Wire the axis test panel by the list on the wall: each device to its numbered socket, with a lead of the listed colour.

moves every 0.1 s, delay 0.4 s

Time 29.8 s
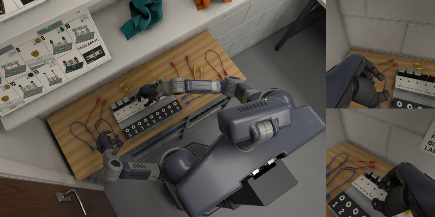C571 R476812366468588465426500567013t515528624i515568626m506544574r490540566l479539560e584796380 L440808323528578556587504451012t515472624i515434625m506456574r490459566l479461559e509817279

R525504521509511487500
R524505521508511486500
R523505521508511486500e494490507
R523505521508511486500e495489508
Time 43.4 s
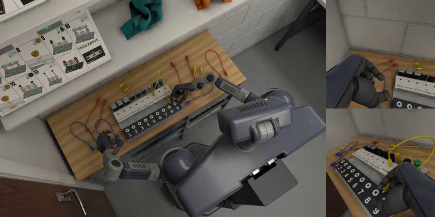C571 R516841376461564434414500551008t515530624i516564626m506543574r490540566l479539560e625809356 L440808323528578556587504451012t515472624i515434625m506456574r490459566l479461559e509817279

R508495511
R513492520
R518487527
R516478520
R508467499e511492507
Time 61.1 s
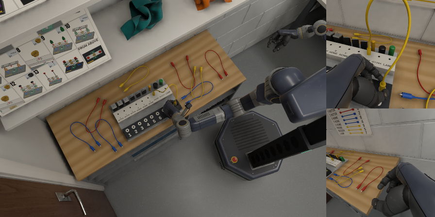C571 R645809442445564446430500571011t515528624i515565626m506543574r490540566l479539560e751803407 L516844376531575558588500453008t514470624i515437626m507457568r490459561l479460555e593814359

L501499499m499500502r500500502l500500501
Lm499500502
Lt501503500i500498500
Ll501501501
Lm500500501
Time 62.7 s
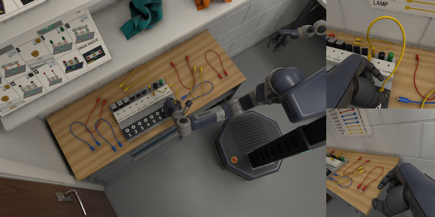C571 R645809442445564446429500571011t515528624i515565626m506543574r490540566l479539560e751803407 L516834376531575558589500453012t515472625i515435626m506457574r490459566l479461560e592813359

L509465485500501500500
L506482492
hold
hold
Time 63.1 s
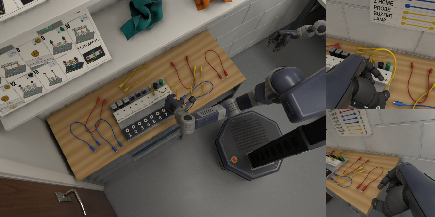C571 R645809442445564446429500571011t515528624i515565626m506543574r490540566l479539560e751803407 L518815373530576558589500454012t515472625i515435626m506457574r490459566l479461560e587812359

hold
hold
hold
B499506500
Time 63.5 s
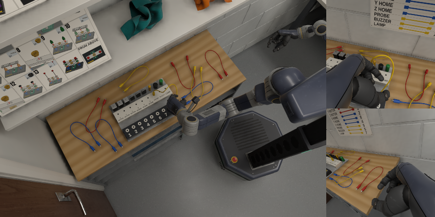C571 R645809442445564446430500571011t515528624i515565626m506543574r490540566l479539560e751803407 L520808370531576558588500453012t515472625i515435626m506457574r490459566l479461560e583810357

B496516500
B493529500
B490540501
B487549501
B486555501
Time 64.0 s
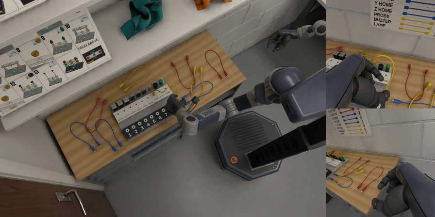C571 R645809442445564446430499571011t515528624i515565626m506543574r490540566l479539560e750803406 L519808369531576558588500453012t515472625i515435626m506457574r490459566l479461560e582810357

B485559501
B485559501
B486557501
B487553501
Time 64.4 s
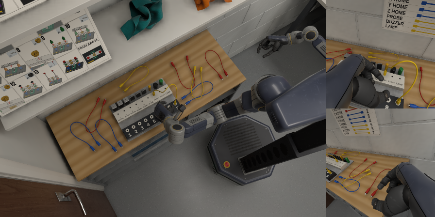C571 R627809431446564446429500571011t515528624i515565626m506543574r490540566l479539560e736803398 L502808359531576558588500453012t515472625i515435626m506457574r490459566l479461560e568810348

B489546500
B491536500
B494525501
B496513501
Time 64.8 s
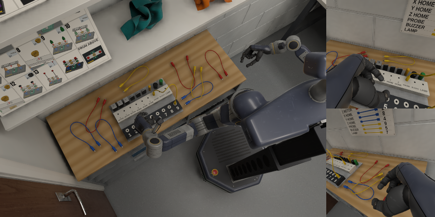C571 R604809418446564446429500571011t515528624i515565626m506543574r490540566l479539560e713803385 L479809345531576558588500453012t515472625i515435626m506457574r490459566l479461560e545810335

hold
hold
hold
hold
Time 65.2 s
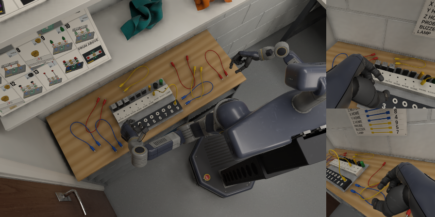C571 R591809410446564446429500570011t515528624i515565626m506543574r490540566l479539560e698803376 L466809337531575558589499453012t515472625i515435626m506457574r490459566l479461560e531810326

hold
L499500498
hold
hold
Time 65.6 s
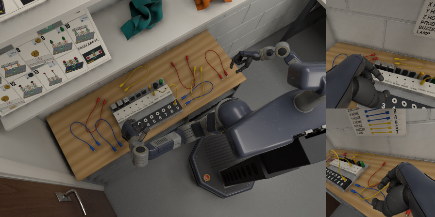C571 R592809411446564446429500570011t515528624i515565626m506543574r490540566l479539560e698803376 L467808337531576558589500454012t515472625i515435626m506457574r490459566l479461560e530810325

L501499503
L496502517496501502500
L491505533492502504500
L490505540489502507500
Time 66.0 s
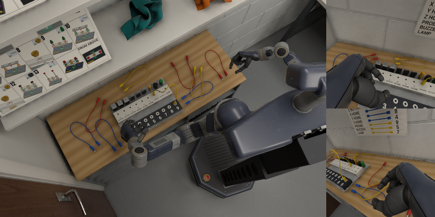C571 R592809410446564446429500570011t515528624i515565626m506543574r490540566l479539560e697803376 L466808337531576558589500454012t515472625i515435626m506457574r490459566l479461560e530810325

L491504540486503509500
L492504537484503509500
L493503534484503509500
L493504532485503510500
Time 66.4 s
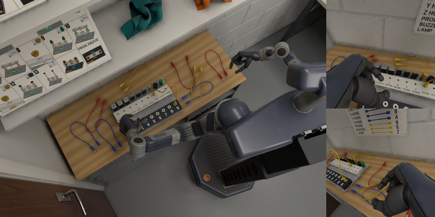C571 R592809410446564446429500570011t515528624i515565626m506543574r490540566l479539560e697803376 L464810346529581551588499452012t515472625i515435626m506457574r490459566l479461560e531810327

L494504531485503511500
L494504530485503511500
L494504529485504510500
L495505529485504510500
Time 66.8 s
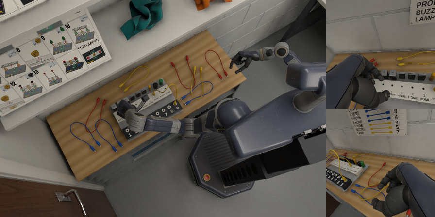C571 R592809410446564446429500570011t515528624i515565626m506543574r490540566l479539560e697803376 L459813362519594529585499448012t515472625i515435626m506457574r490459566l479461560e532810331

L495505528486503511500
L495506528486503511500
L495506528486503511500
L495507528486504512500
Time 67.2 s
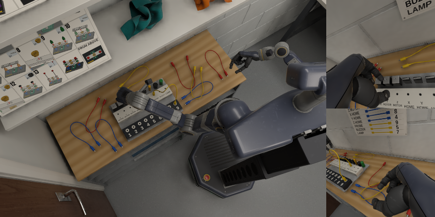C571 R592809410446564446429500570011t515528624i515565626m506543574r490540566l479539560e697803376 L456815374505600506582499443012t515472625i515435626m506457574r490459566l479461560e532810335

L496508527486504512500
L496509527486503512500
L495510527486503512500
L495512527486504512500
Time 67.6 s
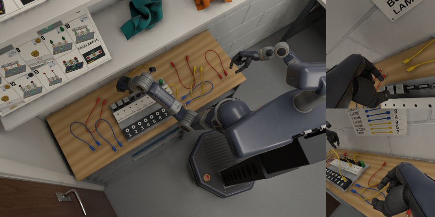C571 R592809410446564446429500570011t515528624i515565626m506543574r490540566l479539560e697803376 L453818386489598484579500439012t515472625i515435626m506457574r490459566l479461560e531809339

L495515526486504512500
L498523518487504512500
L500530510487504513500
L502538504487504513500
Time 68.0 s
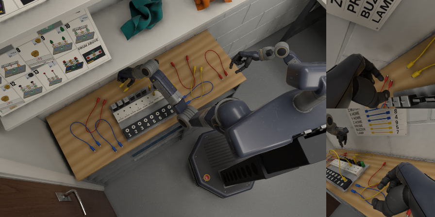C571 R592809410446564446429500570011t515528624i515565626m506543574r490540566l479539560e697803375 L449822397471589465576499435012t515472625i515435626m506457574r490459566l479461560e530807343

L502541501488503513500
L502541500491502510500
L502535500494502506500
L501520499
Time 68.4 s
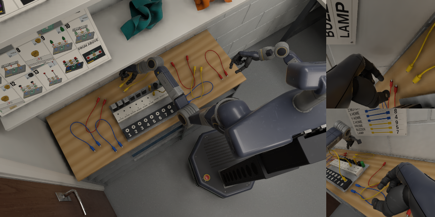C571 R592809410446564446429500570011t515528624i515565626m506543574r490540566l479539560e697803375 L448833404453573450572499431012t515472625i515435626m506457574r490459566l479461560e531806346

L501507499500501501500
hold
hold
L500498499
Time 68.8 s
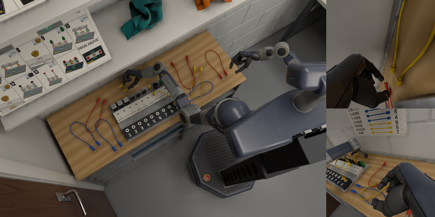C571 R592809410446564446429500570011t515528624i515565626m506543574r490540566l479539560e697803375 L448849404443559443570499429012t515472625i515435626m506457574r490459566l479461560e532807346

L500500499
L500506498502501498500
L499512498503502497500
L499514497503502497500
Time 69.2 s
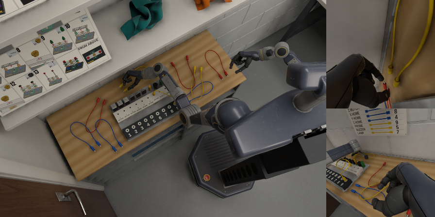C571 R592809410446564446429500570011t515528624i515565626m506543574r490540566l479539560e697803375 L448850404442559444570500429012t515472625i515435626m506457574r490459566l479461560e533807346

L499513497503501497500
L500511498502501498500
L500508499
L500504499
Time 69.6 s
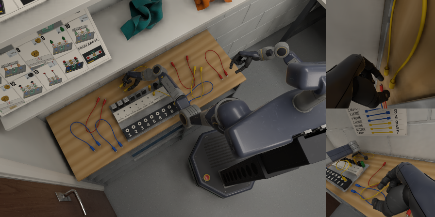C571 R592809410446564446429500570011t515528624i515565626m506543574r490540566l479539560e697803375 L447853404443562446569500427012t515472625i515435626m506457574r490459566l479461560e533807345

hold
hold
Lt500493500i501506500
hold
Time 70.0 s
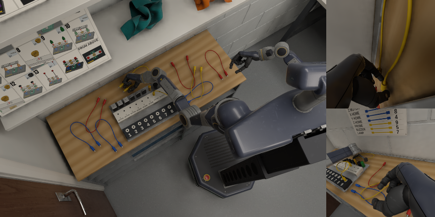C571 R592809410446564446429500570011t515528624i515565626m506543574r490540566l479539560e697803375 L447858404444565448568500426012t515472625i515435626m506457574r490459566l479461560e533807345

Li501507500
L501500499t500494500i501507500
Lt500498499i500504499
Lt501492497i501509496m500500499r500500499l500500499
Lt501486495i502515494m500500497r500500497l500500497
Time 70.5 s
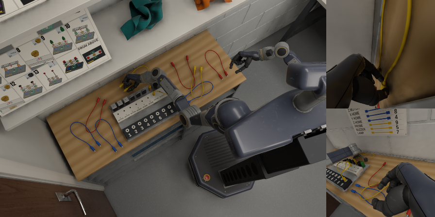C571 R592809410446564446429500570011t515528624i515565626m506543574r490540566l479539560e697803375 L447858404444565448568500426004t515467625i516439626m506457574r490459566l479461560e533807345

Lt501487496i502513495l501500497
L503494501t501492498i501508498m500500497r500500497
L507484505501501501500m500500497r500500497l501499497
L512472510502503502500m500500497
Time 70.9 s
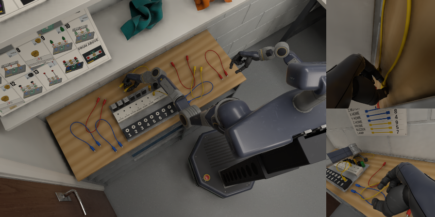C571 R592809410446564446429500570011t515528624i515565626m506543574r490540566l479539560e697803375 L447858404444565448568500426002t515466624i516442626m506457574r490459565l479461559e533807345

L517463513504505502500m500500497r500500497
L522457515505507503500m500500497r500500497l500500498
L526456517506509504500t501491497i501509497m500500497e508506489
R498502503 L530459519507511504500t501489496i502510496m500500497r500499498l500499498
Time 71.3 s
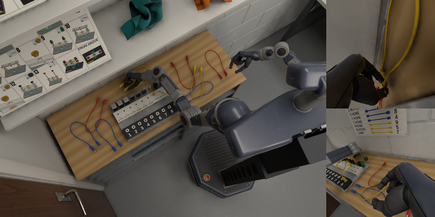C571 R592809410446564446429500570011t515528624i515565626m506543574r490540566l479539560e697803375 L449854406443565450567501426002t515466624i516442626m506456570r490459561l479461555e533808344

R493508511500501500500 L534463519508512504500t501487496i502512495m500500497
R489513518500503500500 L537466520509512504500t502486495i503513495m500500497r499499499l500499499
R487515522501506499500 L539468520509512504500t502484495i503515495m500499498r499499499
R485516524501508498500 L540469521509513504500t502483494i502516494l500499499
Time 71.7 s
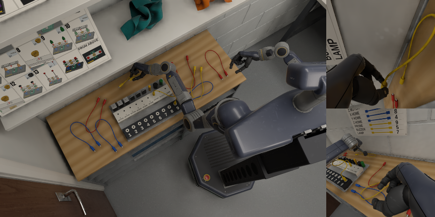C571 R592809410446564446429500570011t515528624i515565626m506543574r490540566l479539560e697803375 L459836413434565463557511418002t515466624i516442626m506456567r491460558l479460553e538811340

R485516524500509499500 L539469520509514504500i502517493m500499499r500499499
R486516523500511499500 L539470519510514503500r500499499
R485516523501512498500e490500509 L540470520511513503500
R485516523501512498500 L540470520510513503500t502486496i501514495
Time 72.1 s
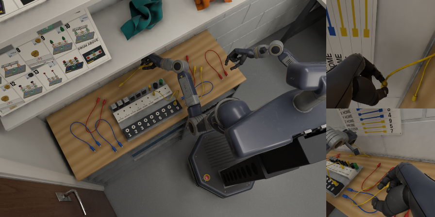C571 R586814419443565449433500574011t515528624i515565626m506543574r490540566l479539560e694804380 L475821423425565485540525412001t515465624i517442626m506455563r490458557l479459552e543813336

R485517523501512498500 L539470520510514503500t502491498i500509497
R485517523500512498500 L538470519510513502500t502493498i500507498
R484516522500512498500 L539469520510513502500
R484516522500512498500 L538467520510512502500m500500501
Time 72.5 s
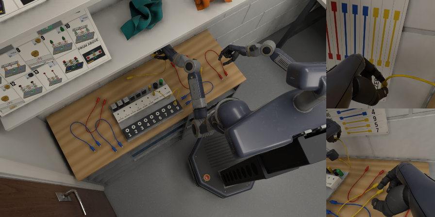C571 R580822430438567458445502584011t515528624i515565626m506543574r490540566l479539560e689804384 L492808433422561510520540411002t515465624i517442625m506455563r490457556l478458551e547815333

R484517522500512498500 L537467519509511501500
R483518521501512498500 L531464516508511501500
R481518520501511498500 L521461510507509501500e487494515
R479517513500510499500 L512461504506507501500
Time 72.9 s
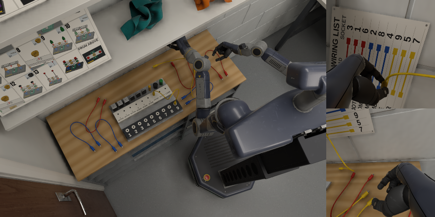C571 R573829441434568469460503592011t515528624i515565626m506543574r490540566l479539560e683804388 L509795443424555534501553415003t515466624i516441626m506455563r490457556l478458551e548815333

R477516503500509499500 L504467501504505501500
R477514496500506499500 L500474499503504500500
R480512494 L500480498
R487508496500502500500 L500486498
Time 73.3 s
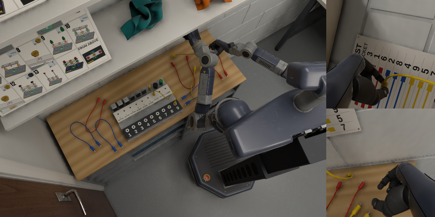C571 R565837451432570480476504597011t515528624i515565626m506543574r490540566l479539560e673805392 L521778450429549551488562423003t515466624i516441626m506455563r490457556l478458551e545813339

R495503498
hold
hold
L501499499
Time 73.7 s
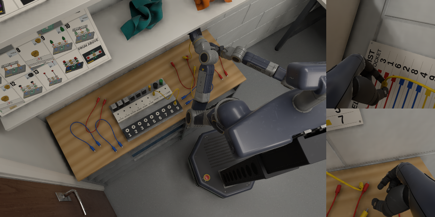C571 R555844450431571484482505598011t515528624i515565626m506543574r490540566l479539560e664805392 L521768451432547556485565426003t515466624i516441626m506455563r490457556l478458551e541811344

hold
hold
hold
hold
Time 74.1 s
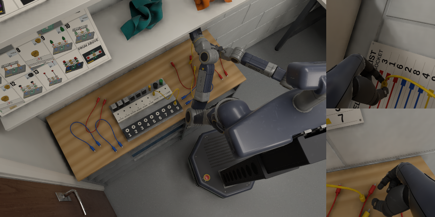C571 R554844450431571484483505598011t515528624i515565626m506543574r490540566l479539560e663806392 L521767451432547556485565426003t515466624i516441626m506455563r490457556l478458551e540810345

hold
hold
R494505499503493501500e501491514
R489510500506486501500
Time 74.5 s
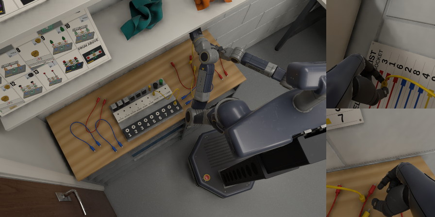C571 R554844450431571485483505598011t515528624i515565626m506543574r490540566l479539560e663806392 L521767451432547556485565426003t515466624i516441626m506455563r490457556l478458551e540810345

R491510502506485501500
R493508500505486501500e498477528
R494506500505487502500e495480522
R494504499504489502500e492486514
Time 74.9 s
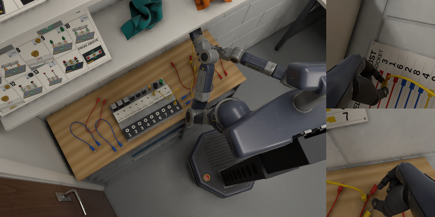C571 R553846449432571482476502597011t515528624i515565626m506543574r490540566l479539560e663804394 L521767450432547556485565426003t515466624i516441626m506455563r490457556l478458551e540810345

R495503500504491501500e489496504
R494503498504490502500e486505494
R490504494504488503500e480511487
R487503491504489503500e478509488
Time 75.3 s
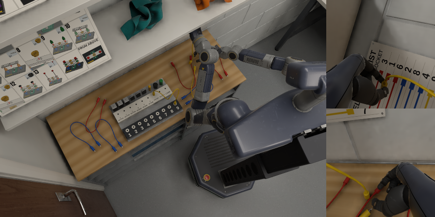C571 R549850450435571473457494590011t515528624i515565626m506543574r490540566l479539560e662796405 L521767451432547555485565426003t515466624i516441626m506455563r490457556l478458551e540810345

R488503490503493502500
R491502492
R496501495
hold
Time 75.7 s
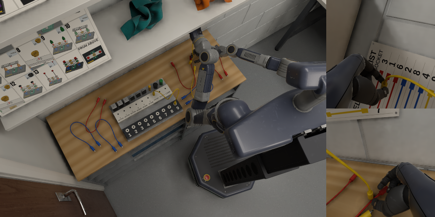C571 R545852449438571467444488582011t515528624i515565626m506543574r490540566l479539560e656796404 L521767451432547555485565426003t515466624i516441626m506455563r490457556l478458551e540810345

hold
hold
hold
Rt500505500i500495500
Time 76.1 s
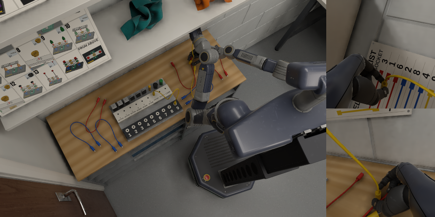C571 R542853446438571466441486579011t515528624i515565626m506543574r490540566l479539560e651798401 L521767451432547556485565426003t515466624i516441626m506455563r490457556l478458551e540810345

R501499498
Rt500505500i500494500
Rt500504500i501494500
Rt500504500i501494500
Rt500503499i501496499
Rt501510497i502490496m500500498r500500498l500500498
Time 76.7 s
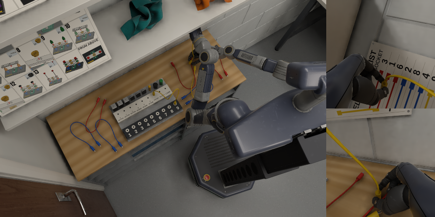C571 R542853446438571466441486579005t515532624i515561626m506543574r490540566l479539560e651798401 L521767451432547556485565426003t515466624i516441626m506455563r490457556l478458551e540810345

Rt502516494i503485493m500500497r500500497l501500497 Lt500492498i501508497
Rt502517493i503484493m500500497
Rt502518494i502483494m500500497r500500497l501501497
Rm500500497r500500497
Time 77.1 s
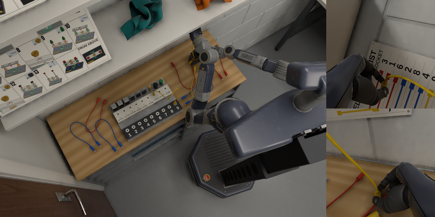C571 R542853446438571466441486579003t515533625i516559626m506543574r490540566l479539560e651798401 L521767451432547556485565426003t515466624i516441626m506455563r490457556l478458551e540810345

Rt502516495m500500497l500500498
Rm500500497r500500497l500500498
hold
Ri503483493m500500497r500501497l500501498
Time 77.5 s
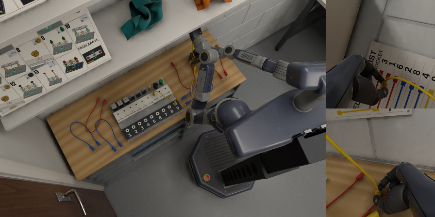C571 R542853446438571466441486579001t515535624i517558626m506544570r490540562l479540556e651798401 L521767451432547556485565426003t514466624i516442625m506455563r490457556l478458551e540810345

L500500498
R501493499 L495507486499500498500
R501487499t503517494m500501498r500501498l500501498 L489516471498499495500
R500480500 L484522460496499490500
R500475499500499499500 L482524456495499486500t502491497
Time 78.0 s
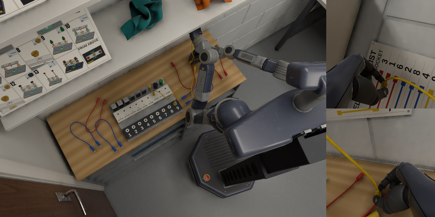C571 R542853446438571466441486579001t515535624i516558626m507544566r490540558l479540553e651798401 L521767451432547556485565426003t514466624i516442625m506455563r490457556l478458551e540810345

R500470498499498499500m500500499r499502499 L481524457494499483500t502489497i502510497
R500468496 L481524459494500482500t502487496i502512496
R498470488498498500500e511483516 L482523461494500482500t502486495i502514495m500500499
R495474478498498499500e509483515 L484521462494499482500t502485495i502515494
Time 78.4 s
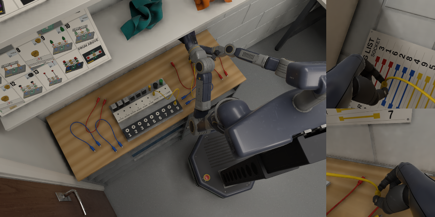C571 R542847446438571466441486579002t515535624i516558626m507545564r490541556l478541551e654796403 L516775438437557553492563423003t514466624i516442625m506455564r490457556l478458551e544814335

R493477473498498499500e506485512 L484520463495499481500t503483494i503517494
R493478471498497499500 L484520464495500481500
R493478470498497499500 L484520466495500481500
R493479470498498499500 L484521467496500481500
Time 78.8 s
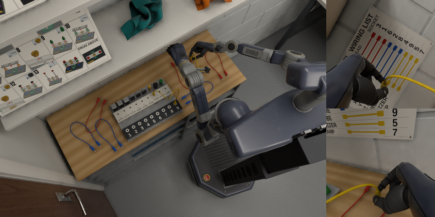C571 R541834442440571463438488578002t515535624i516558626m507545563r490543556l478541551e659790410 L508786420454576547509556418002t515465624i516442625m506455563r490457556l478458551e552816324

R492480470498497499500 L484521466496499481500
R492480470498497500500 L485520466496499481500
R492481469498497500500 L484520466497500481500
R492482469498497499500e492496502 L484521466498500481500
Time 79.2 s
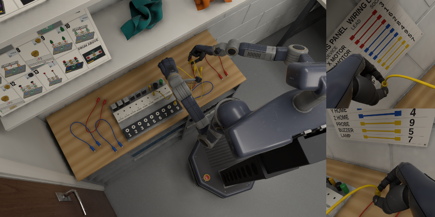C571 R538825430443571459435491576002t515535624i516558626m507545563r490543556l478541551e661784414 L502796405478588541524546414002t515465624i516442626m506455563r490457556l478458551e556817322

R492481469498497499500e491495503 L484522465498500481500
R493481470498497499500e490496502 L484523465498500481500
R493481469498497499500e489497501 L483523464498500481500
R493481469498498499500e487497500 L483525462499499481500
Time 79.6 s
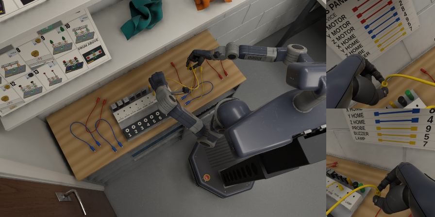C571 R534817417445571455432494573002t515535624i516558626m507545563r490543556l478541551e659784415 L496806390504593537536533413002t515465624i516442626m506455563r490457556l478458551e554817322

R493482469498498499500e486497500 L482527460499499482500
R493482469499498500500e485496500 L482530460499500482500
R493482469499498500500 L485534467500500483500
R493482470499498499500 L490537476500500486500
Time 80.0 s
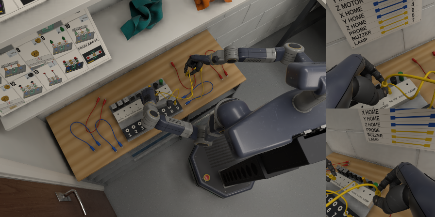C571 R531809404448570451429497570002t515535624i516558626m507545563r490543556l478541551e655782416 L489816374530589535544520412002t515465624i516442626m506455563r490457556l478458551e548816322

R494483473 L496535487500500491500
R495486476499499500500 L499530495499500496500
R497491484 L501518499499500499500
R500496494 Lt502485495i502515494
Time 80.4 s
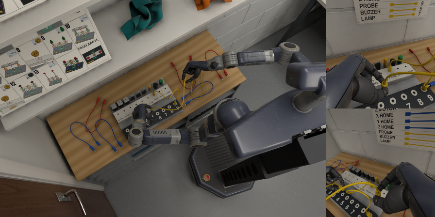C571 R527801390451570448427499569002t515535624i516558626m507545563r490543556l478541551e649781415 L483830359553577536548508413002t515465624i516442626m506455563r490457556l478458551e540814321

L502500500t502487496i502513495
Lt502492497i501508497r500499499
Lt502492498i501507498r500499500
Lm500500501
